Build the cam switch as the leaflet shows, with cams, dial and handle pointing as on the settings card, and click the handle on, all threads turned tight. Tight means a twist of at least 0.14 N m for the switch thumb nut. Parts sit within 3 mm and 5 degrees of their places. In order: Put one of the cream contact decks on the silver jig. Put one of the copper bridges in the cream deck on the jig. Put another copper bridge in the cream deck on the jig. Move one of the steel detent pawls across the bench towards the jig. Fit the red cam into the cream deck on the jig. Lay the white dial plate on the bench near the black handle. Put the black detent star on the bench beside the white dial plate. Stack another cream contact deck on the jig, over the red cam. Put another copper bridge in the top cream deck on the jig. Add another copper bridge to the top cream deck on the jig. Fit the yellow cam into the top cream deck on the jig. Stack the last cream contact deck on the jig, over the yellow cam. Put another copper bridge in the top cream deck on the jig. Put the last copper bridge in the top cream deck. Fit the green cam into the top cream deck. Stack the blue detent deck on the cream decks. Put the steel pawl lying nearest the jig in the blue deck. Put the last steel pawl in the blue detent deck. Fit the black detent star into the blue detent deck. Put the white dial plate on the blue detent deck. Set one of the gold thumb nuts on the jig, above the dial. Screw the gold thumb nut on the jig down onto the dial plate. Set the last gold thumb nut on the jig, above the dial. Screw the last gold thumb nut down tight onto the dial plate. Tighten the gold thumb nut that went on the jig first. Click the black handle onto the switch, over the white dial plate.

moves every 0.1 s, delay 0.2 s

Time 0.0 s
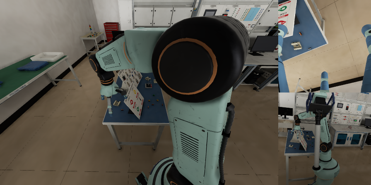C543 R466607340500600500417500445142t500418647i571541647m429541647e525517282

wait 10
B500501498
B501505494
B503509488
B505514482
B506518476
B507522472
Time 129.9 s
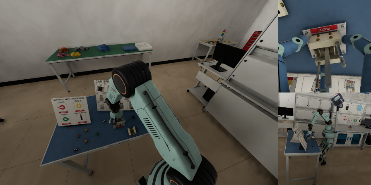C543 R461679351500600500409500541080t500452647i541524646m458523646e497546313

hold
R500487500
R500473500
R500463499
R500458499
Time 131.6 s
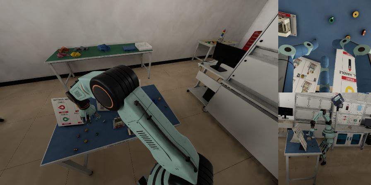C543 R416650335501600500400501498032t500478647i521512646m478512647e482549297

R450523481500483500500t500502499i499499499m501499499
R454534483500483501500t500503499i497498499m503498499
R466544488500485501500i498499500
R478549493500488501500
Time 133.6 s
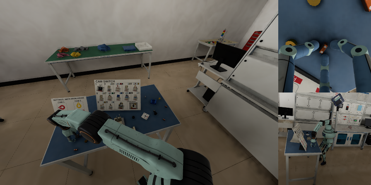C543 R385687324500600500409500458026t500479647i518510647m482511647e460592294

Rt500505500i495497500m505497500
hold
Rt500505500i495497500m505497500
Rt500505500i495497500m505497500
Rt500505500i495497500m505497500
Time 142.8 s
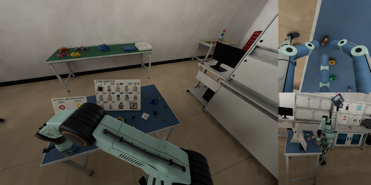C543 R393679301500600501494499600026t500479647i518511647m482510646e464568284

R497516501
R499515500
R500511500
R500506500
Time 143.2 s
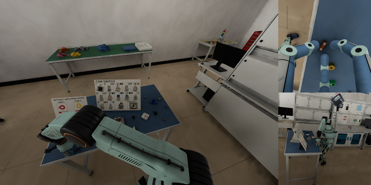C543 R392685301500600501495499600026t500479647i518511647m482510646e462573285

hold
hold
Rt500505500i496497500m504498500
hold
Rt500505500i496497500m504498500
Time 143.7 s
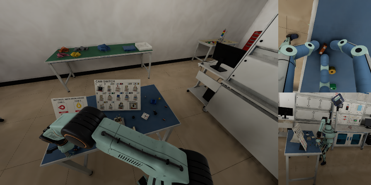C543 R392687301500600501495499600025t500480647i518510647m483510647e462574285

Rt500505500i495497500m504497500
Rt500505500i495498500m504497500
Rt500505500i495498500m504497500
Rt500500499i499500500m502499500
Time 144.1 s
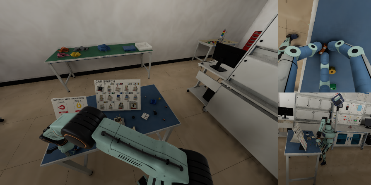C543 R392687301500600501495499600013t500486647i512507647m487507647e462574285

Rt500504498i496497497m504498498
Ri496496497
Rt500505498i495496497
Ri496496498m502497498
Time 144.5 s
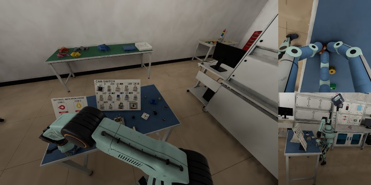C543 R392687301500600501495499600009t500487647i511507646m490507646e462574285

hold
Ri497496498m501497499
R500492501
R501478501500502500500
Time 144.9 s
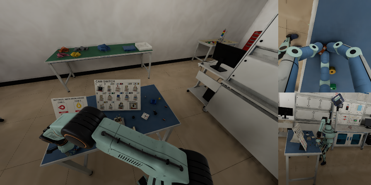C543 R392687301500600501495499600009t500487647i510507646m490506646e462574285

R506462505500507500500
R516452511499514500500
R527453521499521500500
R537462530500525500500
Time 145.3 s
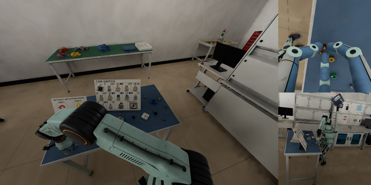C543 R395672304500600500506500600009t500487647i510507646m490506646e467563285

R544474535500527500500
R548482538499529499500
R549489539499530499500
R550494540500531499500
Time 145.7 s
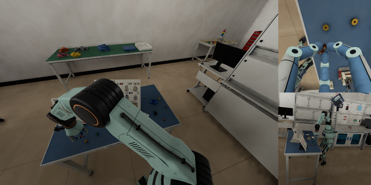C543 R414659318499600500545500589009t500487647i510507646m490506646e481547291

R550497540500530499500
R551498540500529499500i497495498m500498500
R549500540500527499500
R549500540500524499500
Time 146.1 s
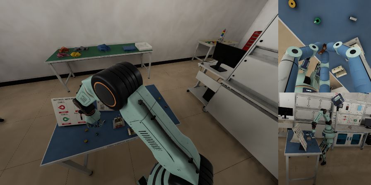C543 R435657336499600500580501560009t500487647i510507646m490506646e493539299

R542501534501519499500
R531502524501512500500
R517503514500506500500
R506501505
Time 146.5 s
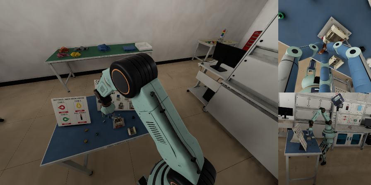C543 R454658350499600500594501535009t500487647i511506646m490506646e501537305

R501500501
R500500500501500499500
hold
hold
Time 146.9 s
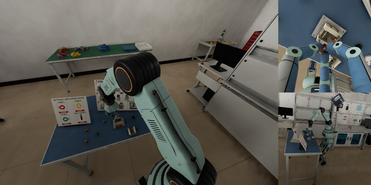C543 R455658352500600500595500532009t500487647i511506646m490506646e502537305

hold
R500502499
R501505498
R501512499
R500519500
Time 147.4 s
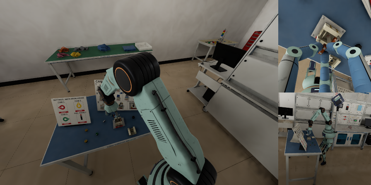C543 R456659351500600500595500533009t500487647i511506646m490506646e502537305

R500524500
R500527500
R500525500
R500521500
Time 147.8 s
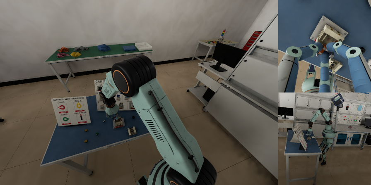C543 R456667351500600500595500533009t500487647i511506646m490506646e498542309

R500513500
R500507500t500504499i498497499
Rt500501500i499499500m500499500
Rt500499500i501501500m499501500
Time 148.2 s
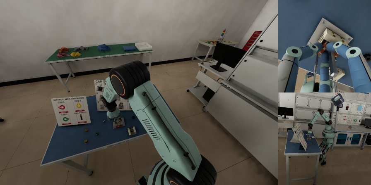C543 R456675351500600500595500533009t500487647i511506646m490506646e496546311

Rt500498499i502501500m498501500
Rt500499499
hold
Rt500498500i504502500m496502500
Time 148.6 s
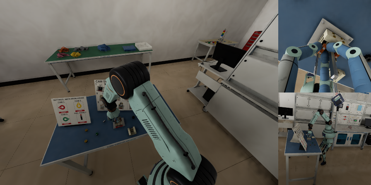C543 R456675351500600501595500533011t500485647i510507646m489507646e496546311

Ri505502500
Ri506503501m495503501
hold
Ri505502502
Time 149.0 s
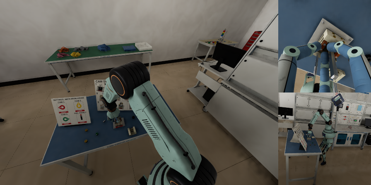C543 R456675351500600500595500533015t500483647i512508645m488508645e496546311

R500499500i505502502m496502502
R500498500t500498500i507503502m494503502
R500495500m494503502
R500492500i505502502m494502501
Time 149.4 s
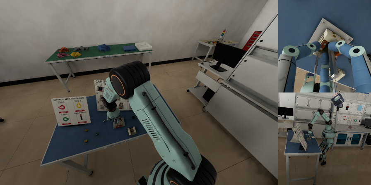C543 R456675351500600501595500533020t500482647i516509646m485509646e496546311

Ri499500500m499500500
R500498500i497499499m502499499
Rm503498499
hold
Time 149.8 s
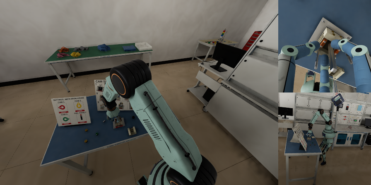C543 R456672351500600501595500533025t500481647i518510647m482511647e497544310

R500498500m501499500
R500487500
R500473500
R501463500499499500500
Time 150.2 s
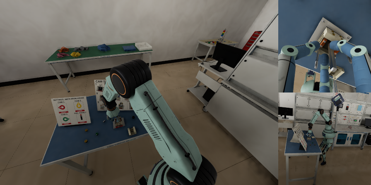C543 R456670351500600500595500533023t500481647i517510646m483510647e498543309

R504459502499496500500t500497500i502501500m498501500
R518464513500487500500
R534473525500477500500
R544486532500471499500m499501500
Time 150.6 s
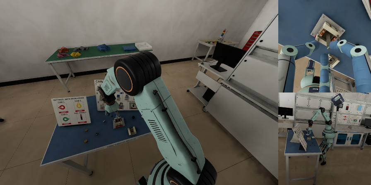C543 R459654354500600500591500542026t500479647i518511646m482510647e505535305

R548495535500467499500
R549500535500465499500
R548501535500463499500
R548500535500460499500
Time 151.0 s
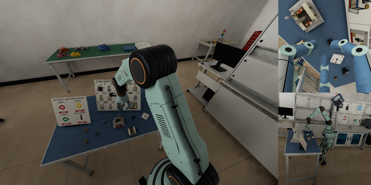C543 R479650368500600500562500579028t500478647i519511646m481511647e515533309

R549500535500459500500
R548501534501458500500
R546500534501458499500
R545500533501459499500
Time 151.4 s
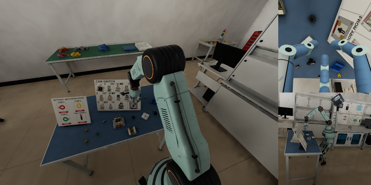C543 R503650385499600500497500600028t500478647i519511646m481511647e523536317

R546500533500458499500
R546500533500458499500
R546500533501458499500
R546501533501459500500
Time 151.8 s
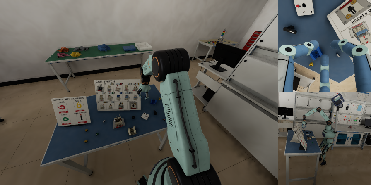C543 R521650398500600499445500583028t500478647i519511646m481511647e531541325

R547503534501459500500
R547507534501460499500
R547513534501461499500
R543523532500463499500
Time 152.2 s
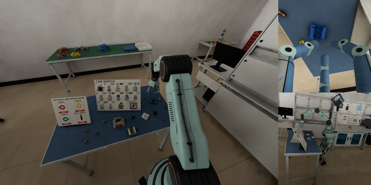C543 R541651412499600500407499536028t500478647i519511646m481511647e541551334

R538533528501466499500
R529545521501468500500
R519550514501472500500
R509543507501481499500
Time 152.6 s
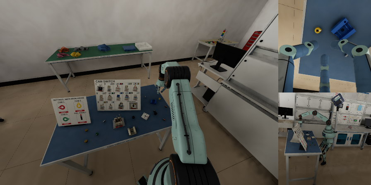C543 R558665424499600499401499485028t500478647i519511646m481511647e550569345

R502530503501490499500
R499517500
R499506500501499500500
hold
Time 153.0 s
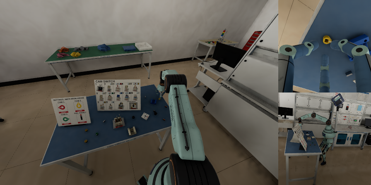C543 R561679426500600499406500466028t500478647i519511646m481511647e551579348

hold
R500506497
R500513494
R500515495
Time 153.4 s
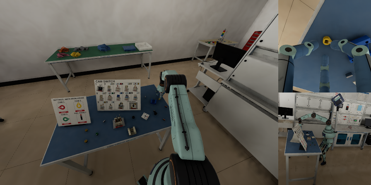C543 R561680426500600500406500466028t500478647i519511646m481511647e551579348

R500514499
R500510500
R499506500
hold
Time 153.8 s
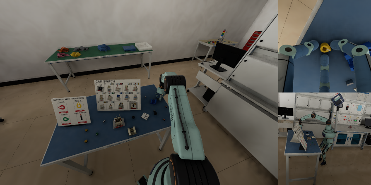C543 R561686424500600500406500466028t500478647i519511646m481511647e551581349

R500501500
Rt500505500i496498500m505497500
hold
Rt500505500i496498500
Rt500505500i496497500m505497500
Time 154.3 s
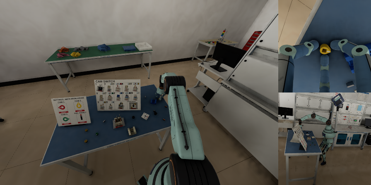C543 R561686424500600500406500466022t500481647i517510647m484509647e551581349

Rt500505500i496497500m505497500
Rt500505500i496497500m505497500
Rt500502499i498499499m503498499
Rt500505497i493496496m507496496
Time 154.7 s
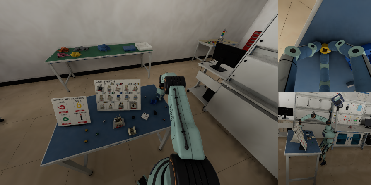C543 R561686425500600500406500466015t500485647i514508647m487508648e551581349

Rt500507496i491495495m509494494
hold
Rm508495495
hold
